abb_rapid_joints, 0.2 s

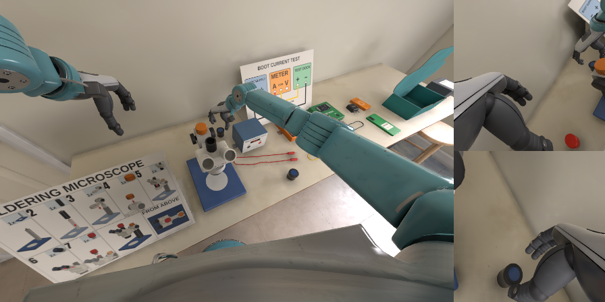R joints 68 11 -65 48 68 -49 -18, 641 -62 94, 0 0 -100, 70 71 0, 59, tips 15 10 124, 21 84 125, 4 84 125. L joints 112 56 -93 127 68 -78 68, 468 198 334, 0 0 -100, -100 9 0, 74, tips 15 -3 125, 21 -91 126, 4 -91 126. Torso joints 322. Base. Camera 134 -12 607, 56 -9 -82, -16 -99 0
T_ROB_R: MoveAbsJ [68.5,11.0,-64.8,47.7,67.8,-49.1,-18.0], vmax, fine, tool0;
T_ROB_R: g_MoveTo 59.4;
T_ROB_R: Set_thumb [15.4,9.6,124.4];
T_ROB_R: Set_index [21.3,84.2,125.4];
T_ROB_R: Set_middle [4.0,83.8,125.4];
T_ROB_L: MoveAbsJ [111.6,56.2,-92.8,126.7,68.3,-78.0,68.5], vmax, fine, tool0;
T_ROB_L: g_MoveTo 73.6;
T_ROB_L: Set_thumb [14.7,-2.5,124.7];
T_ROB_L: Set_index [21.3,-91.0,125.9];
T_ROB_L: Set_middle [3.6,-91.2,125.7];
Set_torso [322.2];
Set_base [0.0,0.0,0.0];

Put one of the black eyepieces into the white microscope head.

T_ROB_R: MoveAbsJ [67.6,9.7,-64.4,44.7,68.3,-47.5,-20.4], vmax, fine, tool0;
T_ROB_R: g_MoveTo 53.3;
T_ROB_R: Set_thumb [15.4,13.6,124.4];
T_ROB_R: Set_index [21.3,80.2,125.3];
T_ROB_R: Set_middle [4.0,79.8,125.4];
T_ROB_L: MoveAbsJ [111.6,56.1,-92.8,126.7,68.3,-78.0,68.5], vmax, fine, tool0;
T_ROB_L: g_MoveTo 73.3;
T_ROB_L: Set_thumb [14.7,-2.3,124.7];
T_ROB_L: Set_index [21.3,-91.5,125.9];
T_ROB_L: Set_middle [3.6,-92.1,125.7];
